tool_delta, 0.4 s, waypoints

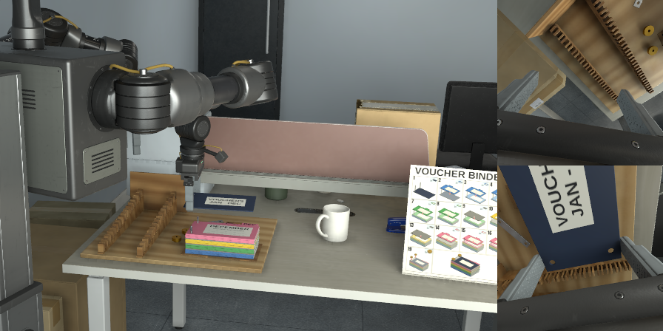R -136 579 1753, 1 100 9, -9 9 -99, 104. L -346 495 1967, 4 100 -4, 47 -5 -88, 110. Base. Camera 1489, 1 27 96, 100 -3 0

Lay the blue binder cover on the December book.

R509505547489500507491 L495487534506498499500 B500500500
